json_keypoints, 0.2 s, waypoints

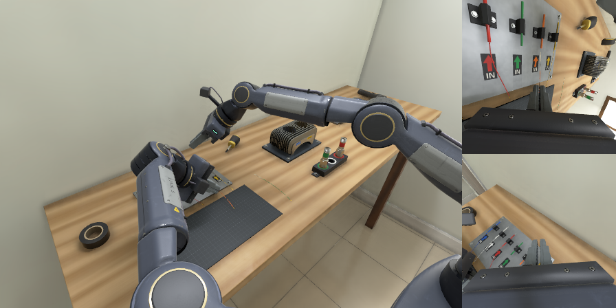R 777 86 98, 50 50 -71, 70 -71 0, 4. L 635 117 30, 0 -70 -72, 0 -72 70, 1. Camera 209 420 499, 63 -54 -56, -64 -77 1
{"right": {"points": [716.4, 26.8, 182.6, 768.0, 95.0, 97.5, 785.2, 77.7, 97.5]}, "left": {"points": [635.6, 200.8, 116.5, 635.2, 109.7, 37.8, 635.2, 124.9, 22.9]}}

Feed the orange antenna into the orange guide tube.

{"right": {"points": [717.1, 26.8, 182.8, 767.7, 96.0, 97.7, 786.9, 76.7, 97.8]}, "left": {"points": [634.7, 199.9, 117.1, 635.3, 108.2, 38.7, 635.2, 126.4, 21.4]}}
